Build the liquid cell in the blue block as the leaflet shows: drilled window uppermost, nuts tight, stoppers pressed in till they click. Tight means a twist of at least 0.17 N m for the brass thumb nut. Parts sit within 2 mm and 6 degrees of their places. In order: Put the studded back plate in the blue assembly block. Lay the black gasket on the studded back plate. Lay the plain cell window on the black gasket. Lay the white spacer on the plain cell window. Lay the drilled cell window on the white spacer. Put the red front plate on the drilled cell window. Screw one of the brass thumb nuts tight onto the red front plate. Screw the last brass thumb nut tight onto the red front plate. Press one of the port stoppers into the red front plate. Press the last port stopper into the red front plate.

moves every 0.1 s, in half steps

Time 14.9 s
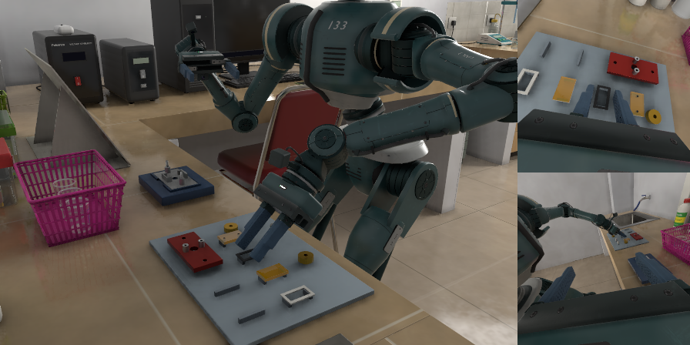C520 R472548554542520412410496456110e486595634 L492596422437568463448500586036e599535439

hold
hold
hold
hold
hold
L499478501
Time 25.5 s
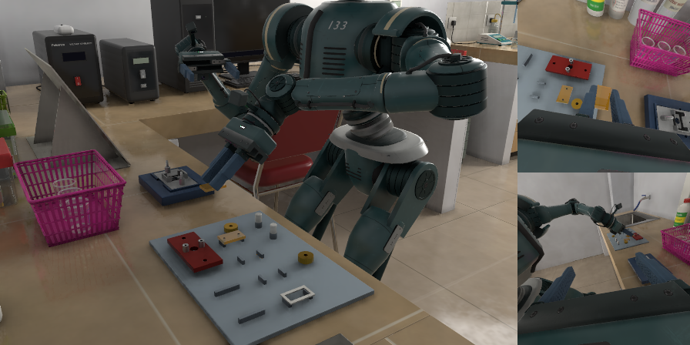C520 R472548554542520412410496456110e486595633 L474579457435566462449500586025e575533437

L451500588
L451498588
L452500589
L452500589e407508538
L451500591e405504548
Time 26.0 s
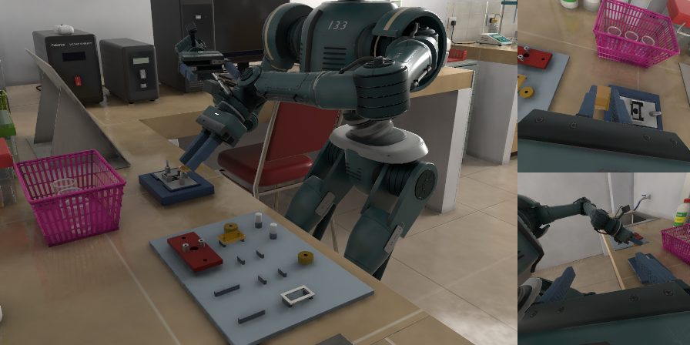C520 R472548554542520412410496456110e486595633 L460579482435566462449500586025e548535445

L451500588e412504553
L457510579e425512554
L464518567e441518551
L478526543e464516534
L488530519
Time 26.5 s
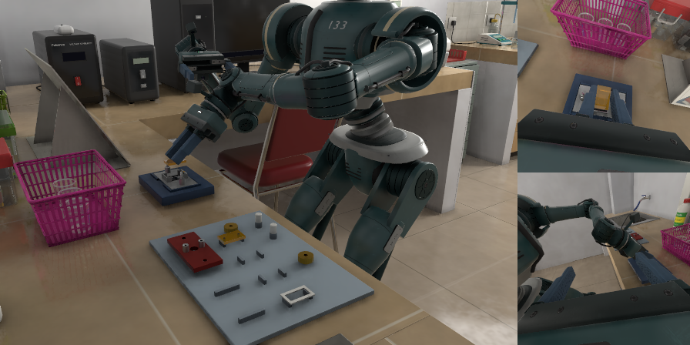C520 R472548554542520412410496456110e486595633 L451584499436566462449500586025e530538458

L497520506
hold
L500500500
hold
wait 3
L500510500499500501500
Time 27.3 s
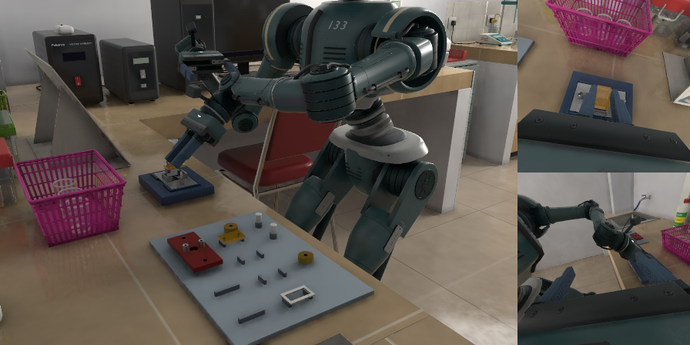C520 R472548554542520412410496456110e486595633 L450585500435566462449499586025e529540459

L499520499
L499522499
L500520500
L500518500
L500516500
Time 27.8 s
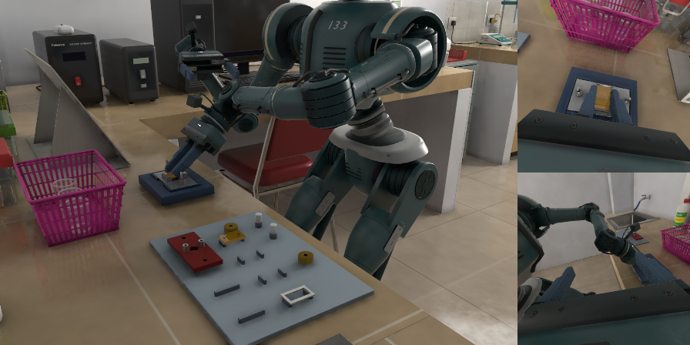C520 R472548554542520412410496456110e486595633 L450591500435565462449500586025e529543459

hold
hold
L500502500
hold
hold
hold
L500500500
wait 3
L500500500500500500510
hold
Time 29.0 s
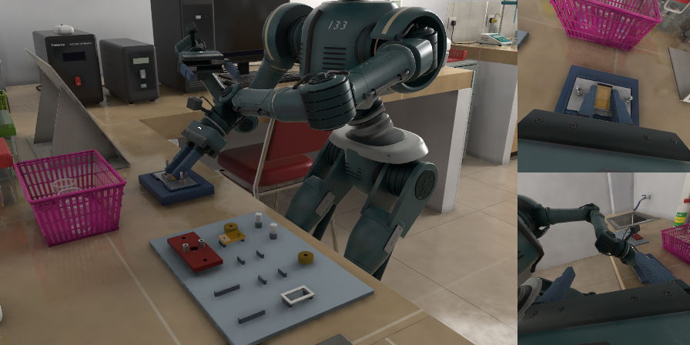C520 R472548554542520412410496456110e486595633 L450592500435565462449500586031e529544460

hold
hold
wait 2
L500480500
L503460494
L515450472
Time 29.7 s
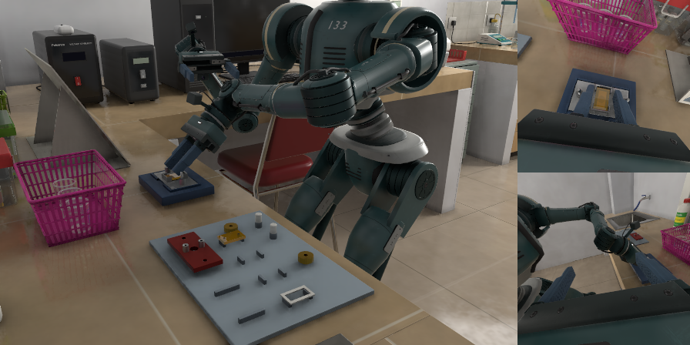C520 R472548554542520412410496456110e486595633 L450589499435565462449500586035e529541459

L528452448
L542470428
L549488415e582482441
L551498411e591488447
L551500408e596488453
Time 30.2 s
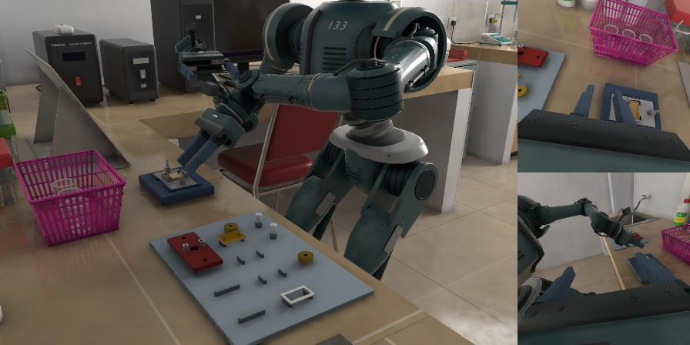C520 R472548554542520412410496456110e486594634 L462581479435565462449500586035e549536445

L551500408e602490459
L552502409e604494468
L552500409499500501500e604490476
L552500409e599490486
L551500408e598492493
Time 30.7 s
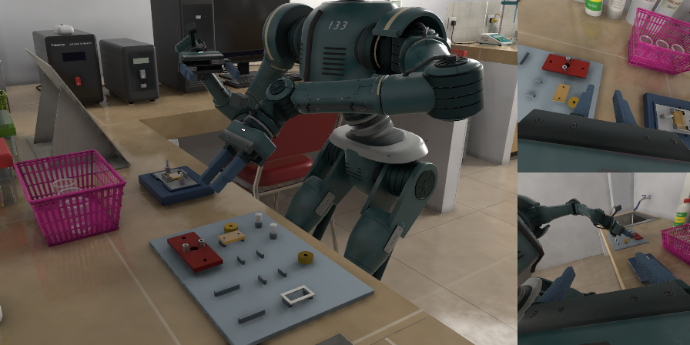C520 R472548554542520412410497456110e486595633 L476581454434564461449500586035e577533437

L552500409e593490500
L552500409e588492505
L551500408500498503500e579494511
L551500411e575490512
L552500409
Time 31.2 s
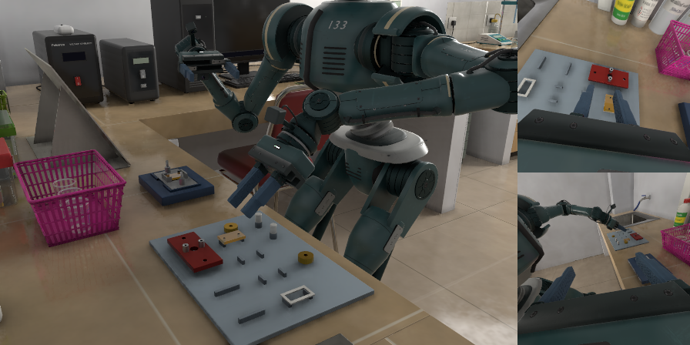C520 R472548554542520412410496456110e486595633 L489581431434564461449499586035e601531439

L551500408
L552500409
L552500409
L551504411499500501500
L543520423
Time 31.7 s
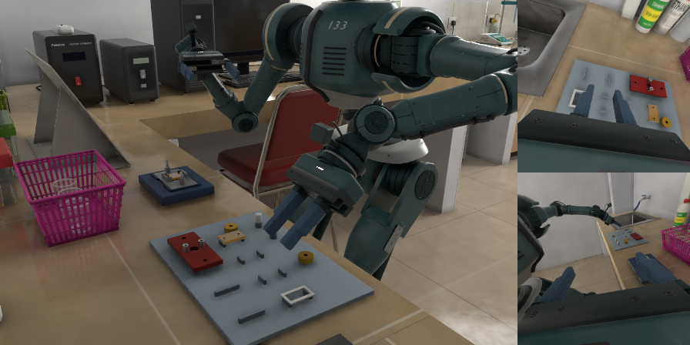C520 R472548554542520412410496456110e486595633 L505581403433563461449499586035e613530444

L536534439
L522540462
L510536485
L502522496
hold
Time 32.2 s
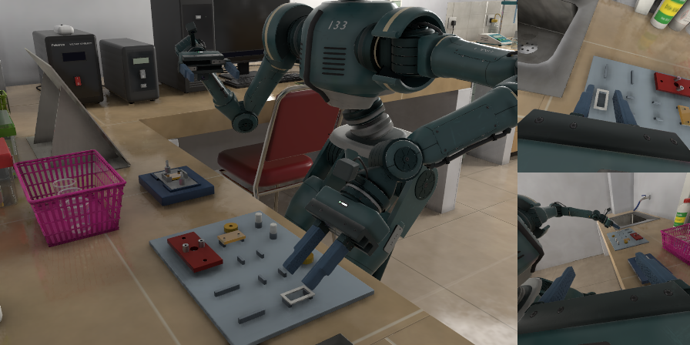C520 R472548554542520412410496456110e486595633 L510590394433563460449500586035e613531444

hold
hold
hold
L496514501
L493528501
L494528500
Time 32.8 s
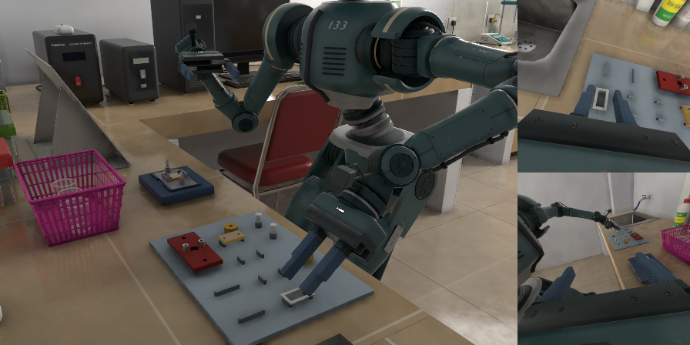C520 R472548554542520412410496456110e486595633 L509593394433563460449499586035e612532443

L499518499
L500508500
hold
hold
L500500500500500500487
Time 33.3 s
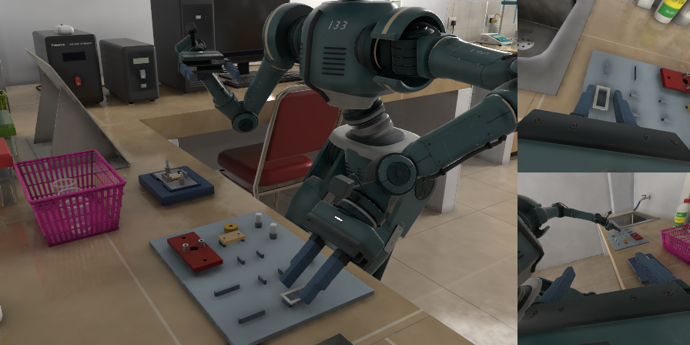C520 R472548554542520412410496456110e486595633 L509595394433563460449500586035e611532443

hold
hold
hold
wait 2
L500480500
L498458504
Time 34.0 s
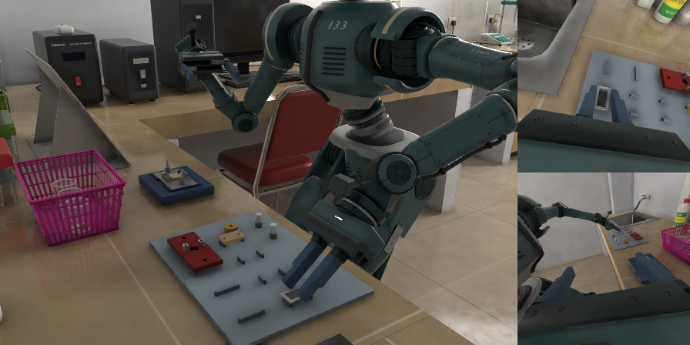C520 R472548554542520412410496456110e486595633 L509594394433563460449499586026e611532443

L490438518
L481432535
L467448559
L455470578
L449488589e472498488
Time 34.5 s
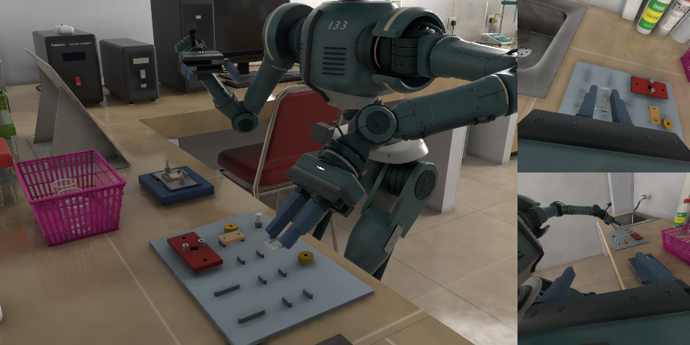C520 R472548554542520412410496456110e486595633 L502579406433563460449500586026e612531443

L449498592e459498483
L448500591e452500485
L448500591e444504484
L449500592e435502484
L449502592
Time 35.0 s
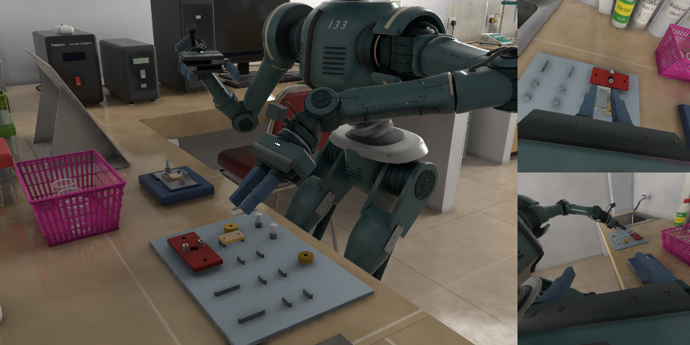C520 R472548554542520412410496456110e486595633 L488579432433563460449500586026e598531439

L449500592
L449500592
L449500592
L449500592e404504506
L451502591
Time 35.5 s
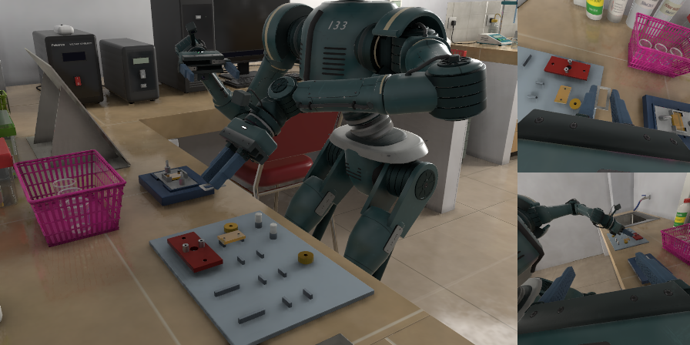C520 R472548554542520412410496456110e486595633 L474579458433563460449499586026e572533438

L451500591
L449500592
L448500593e397506540
L449500592e403502545
L449500589
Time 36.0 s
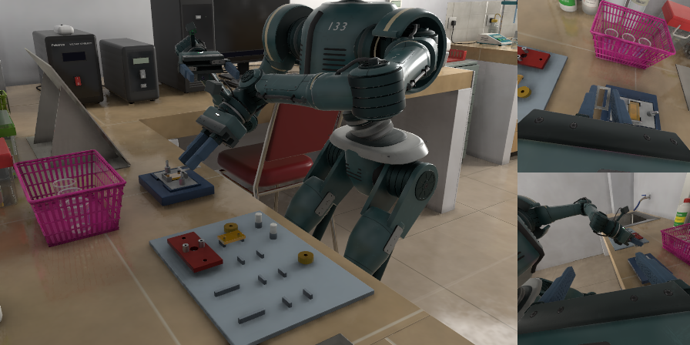C520 R472548554542520412410497456110e485595633 L460579484433563460449499586026e544536447

L452508584
L461518572
L476526547499502501500
L488530522
L496520507
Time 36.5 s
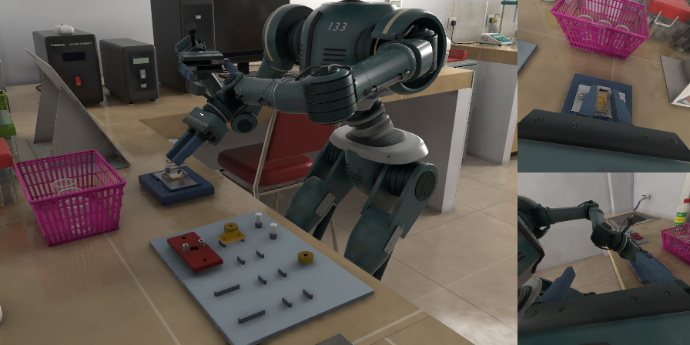C520 R472548554542520412410496456110e485595633 L451585500433563460449500586026e529541459

hold
hold
hold
hold
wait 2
L499512499
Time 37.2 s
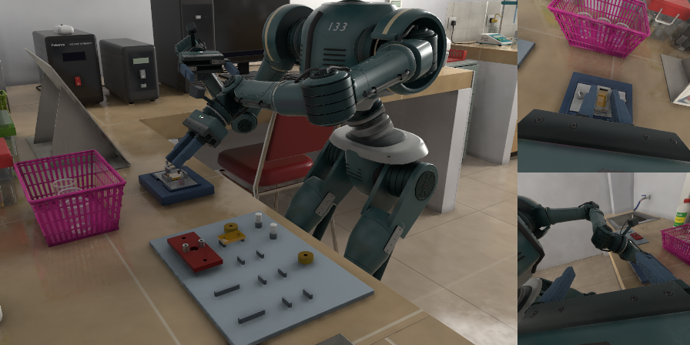C520 R472548554542520412410496456110e485595633 L450586500433563461449500586026e529541459

L497524497501498499500
L497526497
L499520499
L500512500
hold
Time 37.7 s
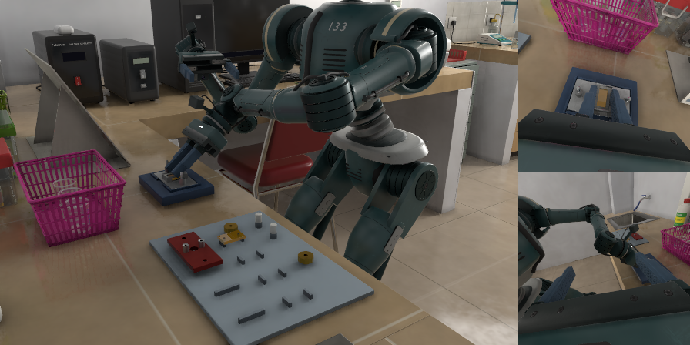C520 R472548554542520412410496456110e485595633 L450591499433563460448499586026e529544459

hold
L500502500500500500510
hold
hold
hold
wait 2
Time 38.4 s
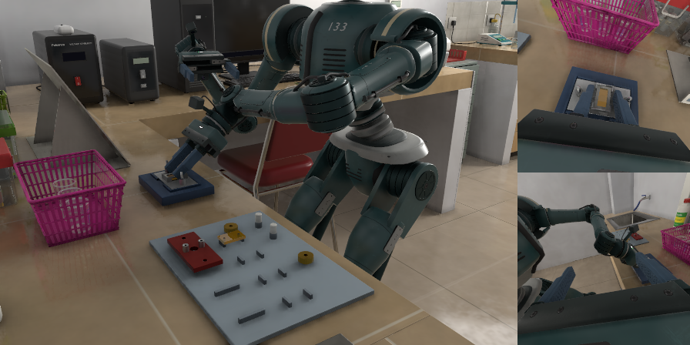C520 R472548554542520412410496456110e485595633 L450591499433563460448499586036e529545459

L501480499e500482497
L503460494
L515454472
L528460448501500499500
L539474428
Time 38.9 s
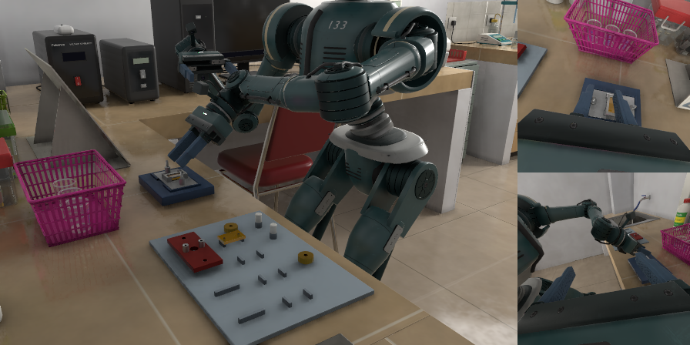C520 R472548554542520412410496456110e486595633 L455581491434564461449499586036e534539454

L543490415501500499500
L548500411500500497500e588486447
L549502409500500497500e593484453
L548502411e593486462
L548500411501500499500e597488469
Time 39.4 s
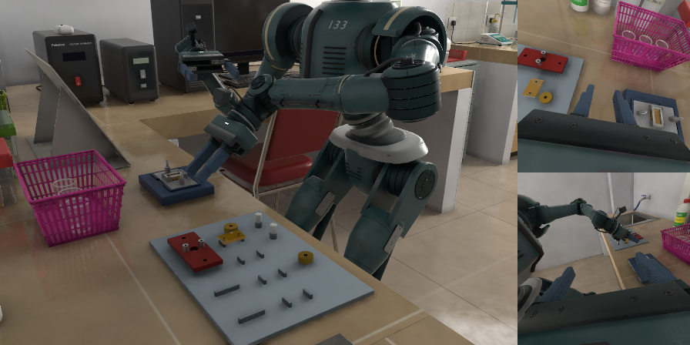C520 R472548554542520412410496456110e486595633 L468581467434565461449499586036e559535441

L549500412e598490476
L549502412500500497500e592490484
L548502411e588488491
L545504414501500499500
L540520426501500499500
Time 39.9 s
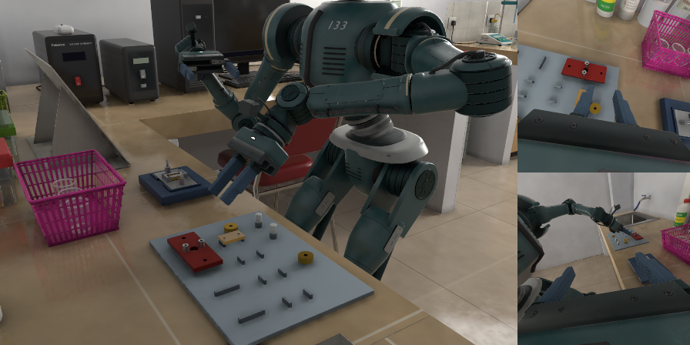C520 R472548554542520412410496456110e486595633 L481582442435566462449499586036e585532437

L533534441
L519538465
L508534485
L502522496
hold
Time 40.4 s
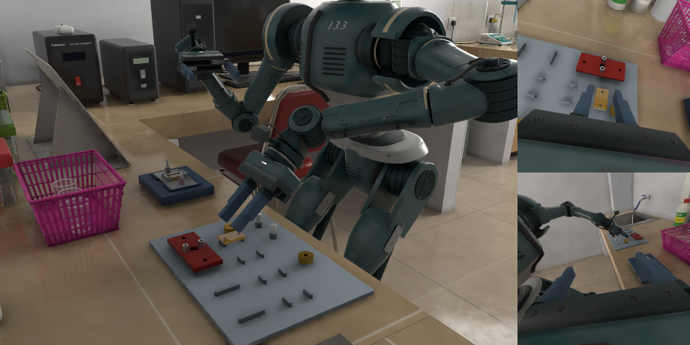C520 R472548554542520412410496456110e486595633 L484590436436566462449499586036e591535438

L500500500
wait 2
L499512499501500499500
L496524498
L496526498
L497518500
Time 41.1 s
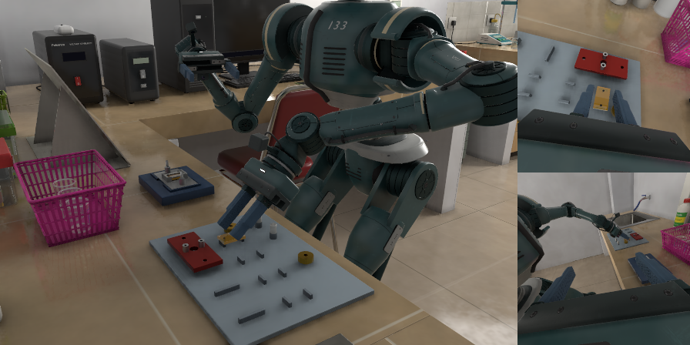C520 R472548554542520412410496456110e486595633 L484594435436567463449499586036e590536438

L500508500
hold
hold
L500500500499500499487
hold
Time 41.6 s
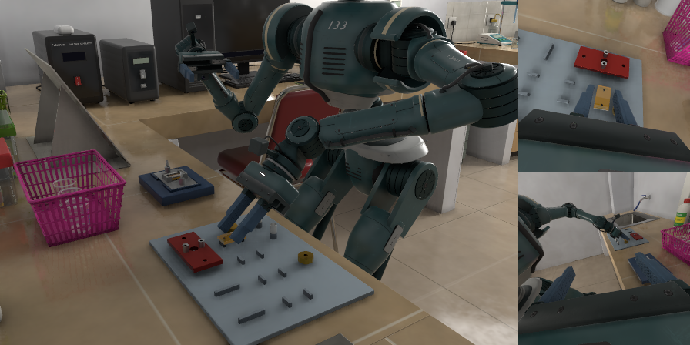C520 R472548554542520412410496456110e486595633 L484595435436567462449500586035e589536438

hold
hold
hold
hold
L499480501
L497458506
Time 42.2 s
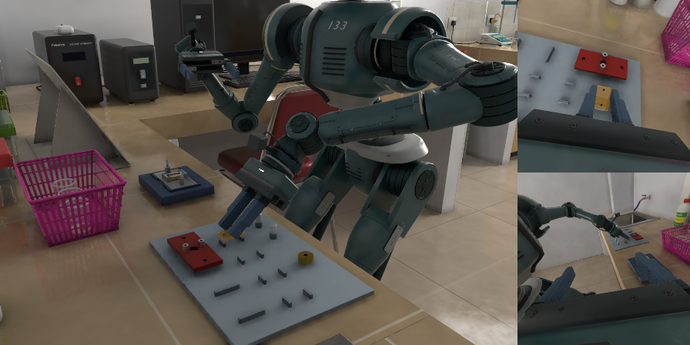C520 R472548554542520412410496456110e486595633 L484592436436567462449500586025e589536438

L491440517e497474497
L482432533
L470448559
L460470580
L454488588
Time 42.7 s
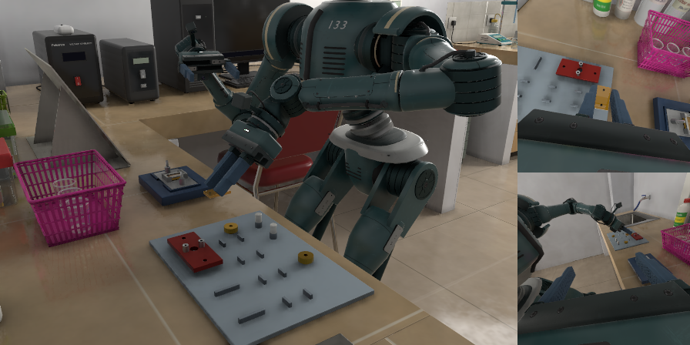C520 R472548554542520412410496456110e486595633 L476579450436567462449500586025e581532437

L451498591e405502510
L451500593500500503500e405504516
L452498592e405508524
L454500591e404508533
Re503500500 L451500591e403504540
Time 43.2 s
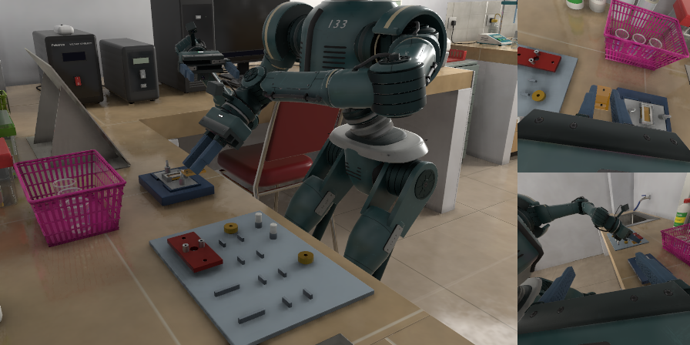C520 R472547554542520412410496456110e486594634 L463579476436567462449500586025e554534442

L451500591e405506548
L455502589e414506551
L459508582
L464518570
L476526545
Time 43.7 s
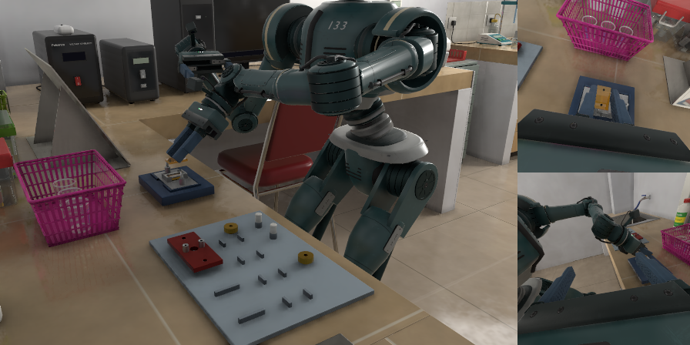C520 R472548554542520412410497456110e486595633 L451582498436567462449499586025e531536456

L490530521
L496518507
hold
hold
hold
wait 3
